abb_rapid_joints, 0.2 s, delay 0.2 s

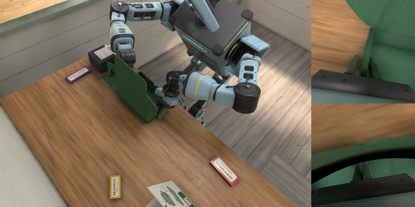R joints 135 27 -101 93 93 -80 65, 569 -110 16, 9 0 -100, 1 -100 0, 2. L joints 142 32 -110 117 63 -75 90, 558 127 26, 53 5 -85, 0 -100 -6, 30. Torso joints 257. Base. Camera 1018 525 939, -44 -40 -81, -73 67 7
T_ROB_R: MoveAbsJ [135.3,26.6,-101.4,92.9,93.2,-80.1,65.2], vmax, fine, tool0;
T_ROB_R: g_MoveTo 2.4;
T_ROB_L: MoveAbsJ [141.5,32.0,-110.1,116.7,63.4,-74.9,89.5], vmax, fine, tool0;
T_ROB_L: g_MoveTo 30.1;
Set_torso [256.8];
Set_base [0.0,0.0,0.0];

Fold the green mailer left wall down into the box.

T_ROB_R: MoveAbsJ [133.9,26.2,-102.1,92.2,92.6,-79.1,64.3], vmax, fine, tool0;
T_ROB_R: g_MoveTo 0.0;
T_ROB_L: MoveAbsJ [141.1,28.3,-114.2,115.5,59.3,-78.3,91.2], vmax, fine, tool0;
T_ROB_L: g_MoveTo 30.0;
Set_torso [255.3];
Set_base [0.0,0.1,0.0];
